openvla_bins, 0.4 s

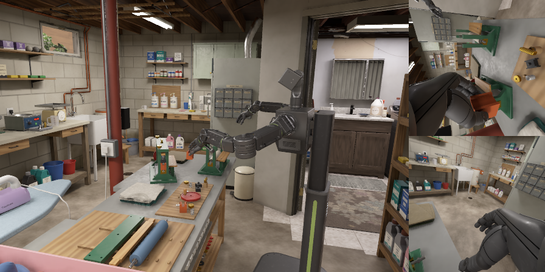R 284 -110 2311, -47 88 8, -34 -26 90, 64, tips 13 1 104, 18 77 106, 3 78 106, -10 78 102, -23 77 91. L -74 100 1627, -71 64 29, -22 18 -96, 24, tips 12 -20 105, 17 -57 105, 3 -56 105, -11 -57 102, -23 -54 92. Base. Camera 667, 2 -98 -20

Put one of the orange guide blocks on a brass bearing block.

128 128 128 128 128 128 202 128 128 128 128 128 128 128 128 128 128 128 128 128 128 128 161 83 192 128 133 129 28 128 128 128 128 128 128 128 128 128 128 128 128 128 128 128 128 128 128
